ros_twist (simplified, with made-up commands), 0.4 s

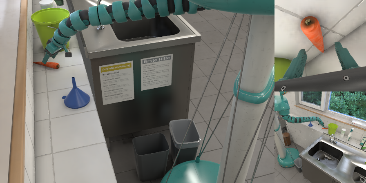R 871 132 913, 58 10 -81, -7 99 7, 60. Camera -210 1097 1698, 40 -70 -59, -87 -49 -2

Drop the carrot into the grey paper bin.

twist: {linear: {x: 0.001, y: -0.002, z: -0.076}, angular: {x: 0.00, y: 0.00, z: 0.00}}
gripper: {position: 0.060}
